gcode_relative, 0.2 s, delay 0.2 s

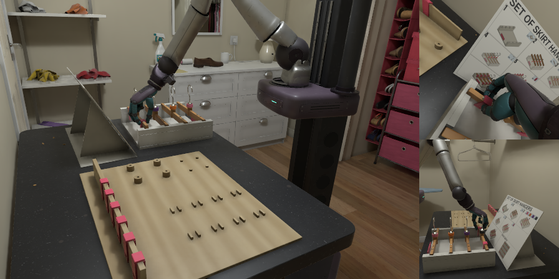R 574 -174 835, 0 -2 -100, 98 20 0, 19, tips 15 29 125, 24 62 125, 7 62 126, -11 43 56, -22 42 51. Base. Camera 649 987 1223, -27 -89 -37, -96 28 3

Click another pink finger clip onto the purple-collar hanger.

G91 G1 X-1.2 Y50.2 Z11.8 A0.1 B0.1 C2.5 S34.8
M100 (index) -0.1 -1.1 -0.1
M100 (middle) 0.0 -1.1 -1.1
M100 (ring) -0.3 -0.4 3.5
M100 (little) 0.4 -0.9 3.1
